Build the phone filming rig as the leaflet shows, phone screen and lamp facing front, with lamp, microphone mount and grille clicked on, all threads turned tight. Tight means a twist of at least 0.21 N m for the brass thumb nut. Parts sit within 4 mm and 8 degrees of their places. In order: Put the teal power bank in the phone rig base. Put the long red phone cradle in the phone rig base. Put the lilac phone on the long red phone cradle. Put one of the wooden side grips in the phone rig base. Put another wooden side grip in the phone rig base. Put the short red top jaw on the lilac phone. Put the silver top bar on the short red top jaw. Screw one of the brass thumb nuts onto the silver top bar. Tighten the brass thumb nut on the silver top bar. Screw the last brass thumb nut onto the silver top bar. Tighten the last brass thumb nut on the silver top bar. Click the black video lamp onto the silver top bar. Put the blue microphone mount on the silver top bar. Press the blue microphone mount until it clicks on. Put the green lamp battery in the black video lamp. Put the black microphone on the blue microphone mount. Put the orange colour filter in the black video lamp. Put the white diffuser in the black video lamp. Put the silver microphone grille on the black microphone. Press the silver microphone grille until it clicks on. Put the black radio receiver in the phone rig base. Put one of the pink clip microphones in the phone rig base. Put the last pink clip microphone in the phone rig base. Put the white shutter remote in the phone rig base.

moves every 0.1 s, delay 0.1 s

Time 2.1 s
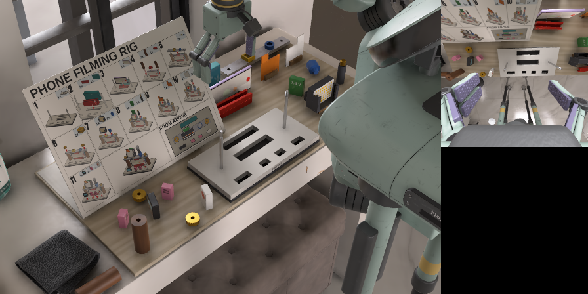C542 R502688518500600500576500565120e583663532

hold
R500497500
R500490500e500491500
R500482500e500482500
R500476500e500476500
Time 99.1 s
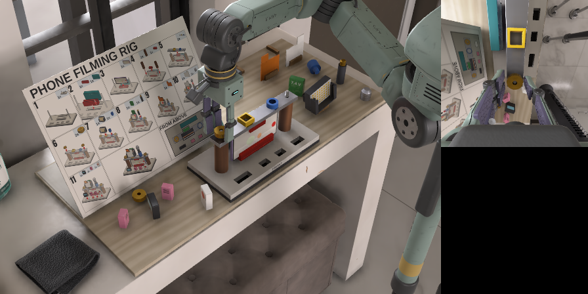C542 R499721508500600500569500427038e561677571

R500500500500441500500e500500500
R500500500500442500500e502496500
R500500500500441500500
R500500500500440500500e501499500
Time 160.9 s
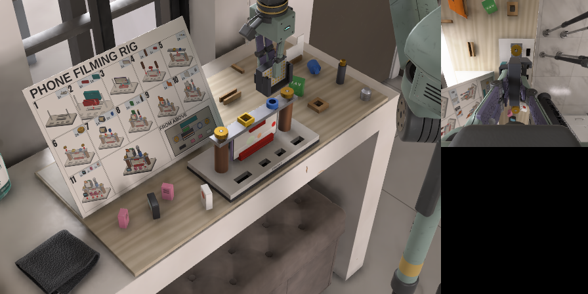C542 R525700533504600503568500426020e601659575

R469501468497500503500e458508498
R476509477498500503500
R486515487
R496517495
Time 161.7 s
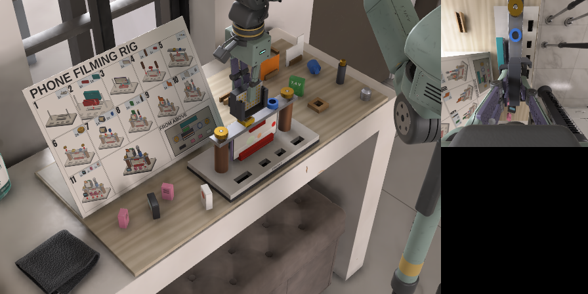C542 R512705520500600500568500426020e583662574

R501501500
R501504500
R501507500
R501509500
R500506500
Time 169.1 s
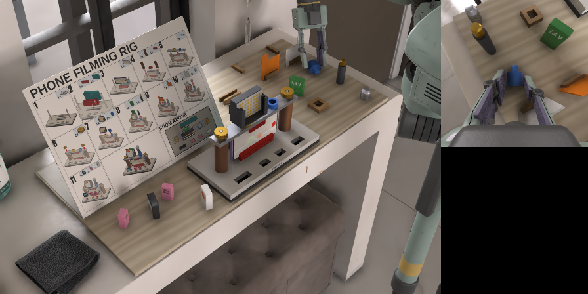C542 R563749612511587451403500478032e623684582

hold
hold
hold
hold
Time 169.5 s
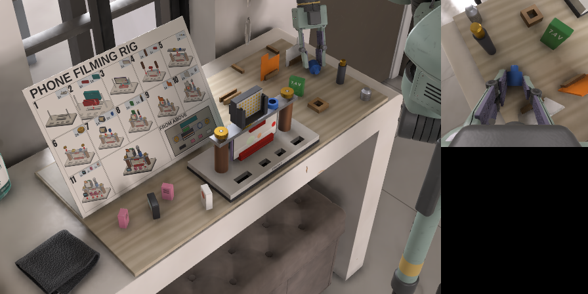C542 R563749612511587451403500477031e623685582

R498489496503497501500
R496477491506492502500
R493472482511485504500
R489476474515478506500
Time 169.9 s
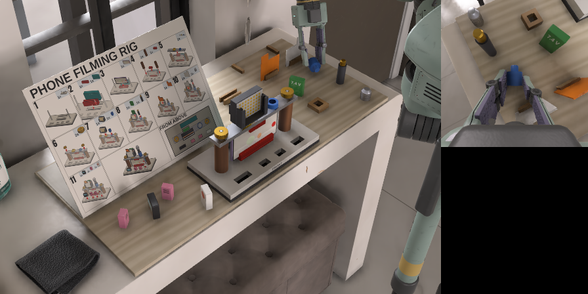C542 R562745610512589456404500473031e624681581

R487479469517474508500
R486481468516473510500e523484486
R485481467516473513500e528499489
R485481467515473514500
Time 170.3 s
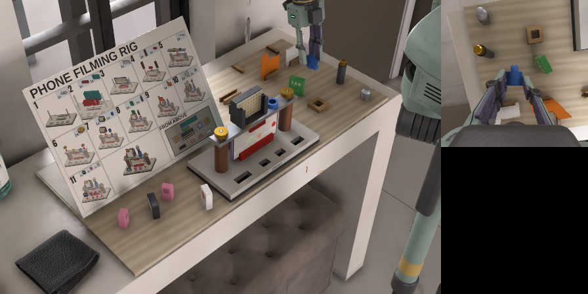C542 R557736599513598482419500442031e632670575

R485480466513472516500
R485481466511472517500
R485482467509473518500
R484481466508472519500
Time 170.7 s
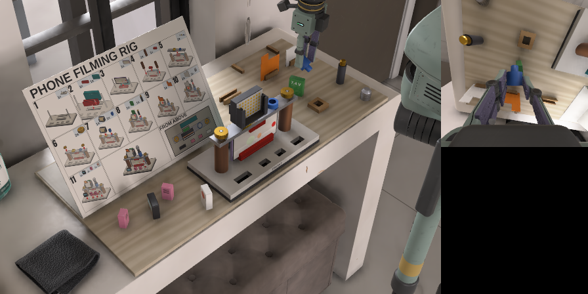C542 R551728585494600504448500415031e644671570

R484481465506472520500
R484481466504473521500
R484481465501472521500
R484481465499472521500
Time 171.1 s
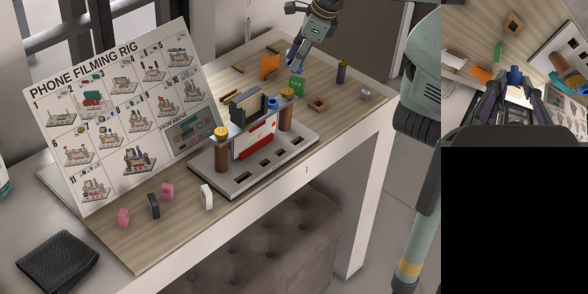C542 R545720570464593507485501401031e655682567

R484481465497472521500
R484480464495472521500
R484480463493472520500
R485481464492473520500
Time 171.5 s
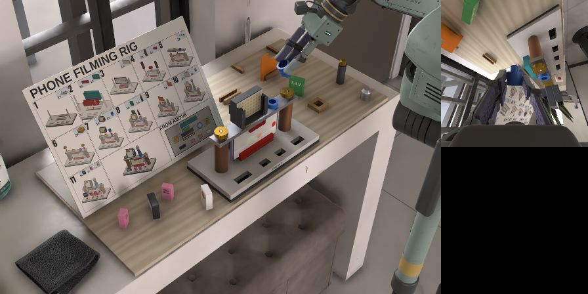C542 R538712556440579485524500403031e657701569

R486484466491474518500
R488490470490477515500
R490499475491481512500
R493509482493486509500
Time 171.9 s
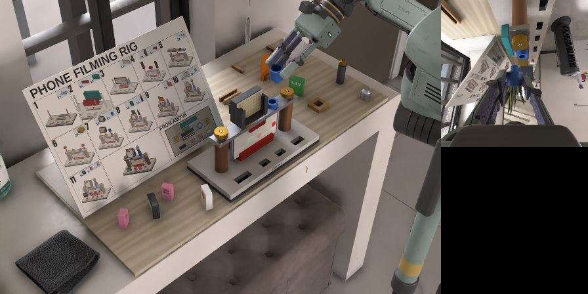C542 R533705542433558453557500418031e648721572

R497517490496492504500
R499520496499497501500
R500514500
hold
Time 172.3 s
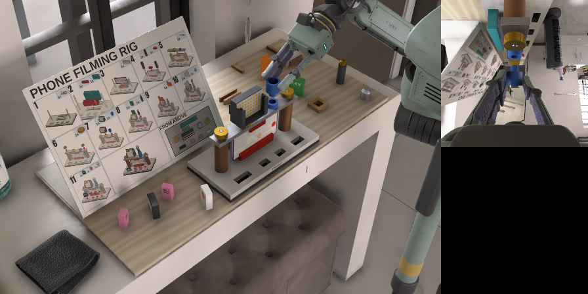C542 R531711537436549441568500427031e643733571

R500501500
hold
hold
R501501500
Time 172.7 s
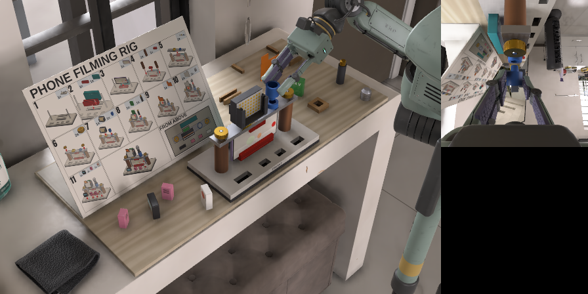C542 R531713537436550441568500426031e644734570

R501502500
R501503501
R501504501499500500500
R501506500
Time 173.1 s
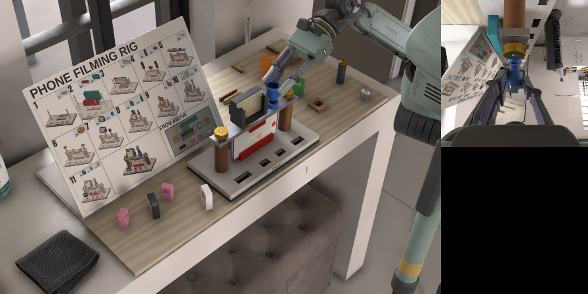C542 R531713537436550441568500426031e644735570

R501508500
R500506500
hold
hold
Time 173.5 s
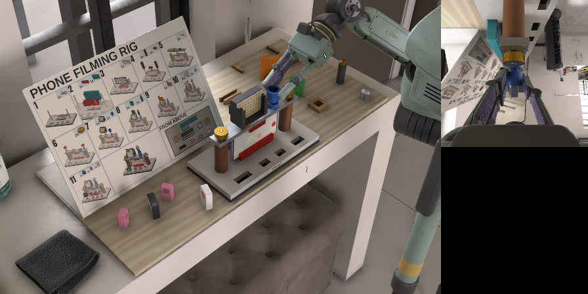C542 R531716537436549441568500426031e645737568

hold
R500502500
R500505500
hold
R500502500500500500511
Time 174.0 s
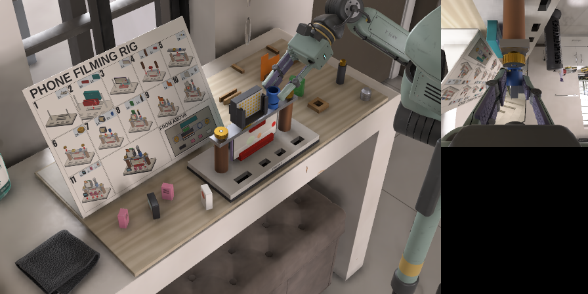C542 R531717537436549441568500426031e645738568

hold
R500500500
hold
hold
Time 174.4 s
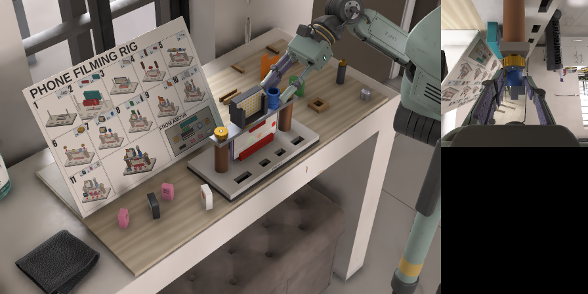C542 R531717537436549441568500426042e645738568

hold
R500489500501500500500
R500479500503500497500
R499479499510500490503
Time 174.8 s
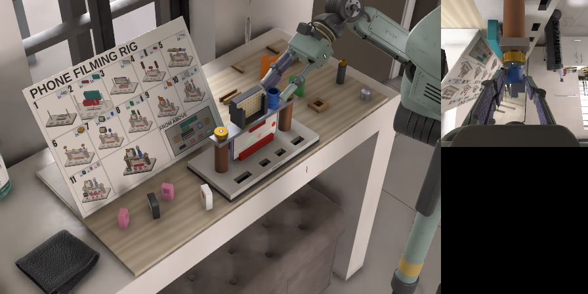C542 R531714537436550441568500426042e645737568

R497486497516500482500
R496491496521500477500
R497493497522500476500
R497494498523500476500
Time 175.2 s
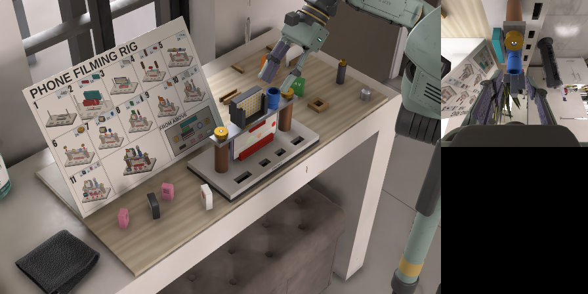C542 R530709536453577457568500426045e638710579

R497495498523500476500
R497495497523500475500
R498495497522500476500
R498501498517500482500e456461490
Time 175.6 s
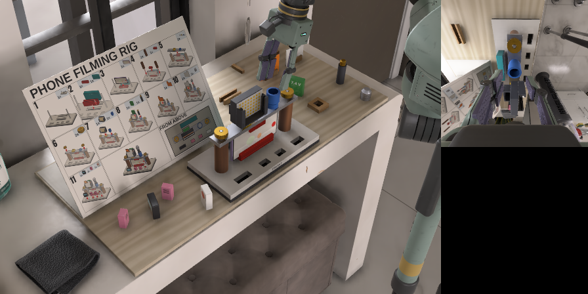C542 R529707535485598486568500426045e620675580

R499507500511500488500e466488498
R499508501506500494500e480501502
hold
hold
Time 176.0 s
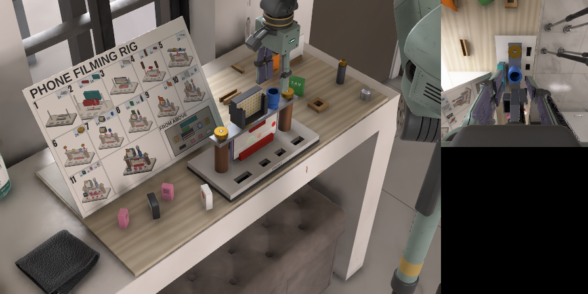C542 R528708535500600500568500426045e606665578

hold
R500506499
R500512499
R500516499
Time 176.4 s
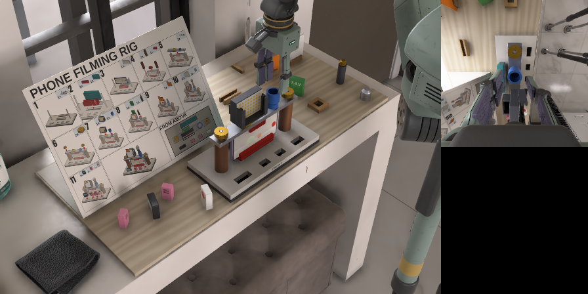C542 R529710535500600500568500426045e606665578

R500516500
R501516500
R501515500
R500509500
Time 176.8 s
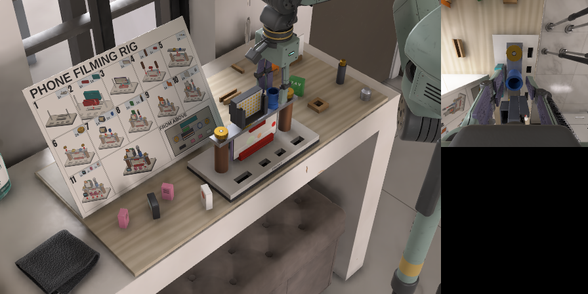C542 R529717534500600500568500426045e606668579

hold
hold
R500500500500500500476
hold
hold
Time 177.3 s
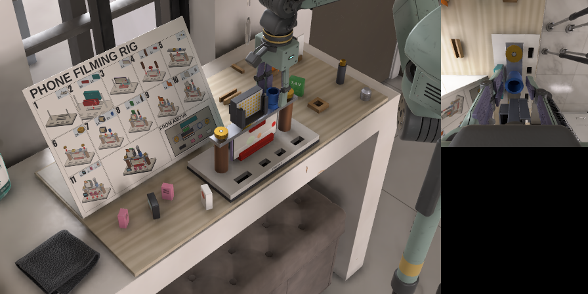C542 R529718535500600500568500426045e606669580

hold
hold
hold
hold
